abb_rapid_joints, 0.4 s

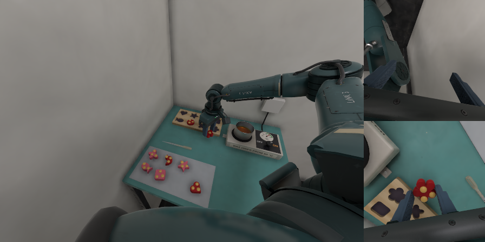R joints 96 62 -119 97 -90 67 19, 447 -355 861, -1 0 -100, -26 97 0, 44. L joints -54 -2 16 81 -66 20 -156, 42 291 546, 58 -4 -81, 51 79 33, 110. Torso joints 407. Base. Head -27 43. Camera 103 -38 1341, 66 -33 -68, -45 -89 0
T_ROB_R: MoveAbsJ [96.1,62.0,-118.8,97.2,-89.7,66.8,19.5], vmax, fine, tool0;
T_ROB_R: g_MoveTo 43.8;
T_ROB_L: MoveAbsJ [-53.9,-2.5,15.9,81.2,-66.0,19.7,-155.5], vmax, fine, tool0;
T_ROB_L: g_MoveTo 110.0;
Set_torso [407.1];
Set_base [0.0,0.0,0.0];
Set_head [-26.6,42.6];

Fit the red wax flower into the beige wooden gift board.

T_ROB_R: MoveAbsJ [92.4,60.9,-116.7,81.5,-84.7,66.4,-6.9], vmax, fine, tool0;
T_ROB_R: g_MoveTo 39.1;
Set_base [0.0,0.1,0.0];
Set_head [-26.5,42.4];
